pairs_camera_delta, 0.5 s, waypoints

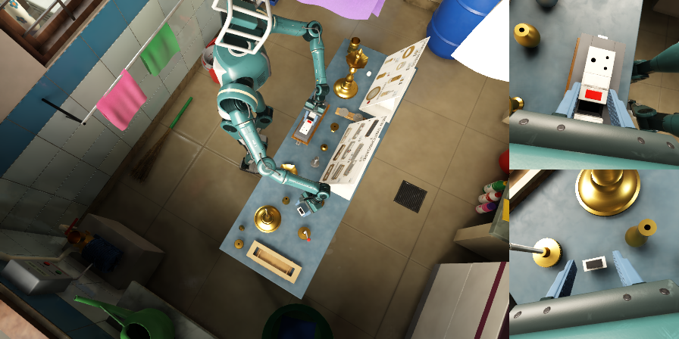R 248 209 1605, -39 51 77, -50 -81 29, 61. L 319 -281 1768, -20 70 69, -86 -46 22, 44. Base. Camera 2437, -6 -31 -95

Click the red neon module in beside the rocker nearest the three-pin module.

R: position x=+3 y=+14 z=+28 | L: position x=+0 y=+0 z=-1 rotation rx=+0.2 ry=+0.1 rz=+0.0 grip=-6 | base forward=+0 left=+0 turn_left=+0.0
